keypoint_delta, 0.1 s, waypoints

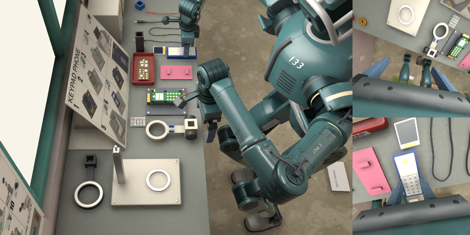R 77 1150 1115, -1 100 0, -3 0 100, 42. L 113 939 632, 0 100 0, -18 0 98, 110. Base. Camera 1177, 3 82 56, 100 -3 0

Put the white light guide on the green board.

R500492499499500507501500497 L500500500 B500500500
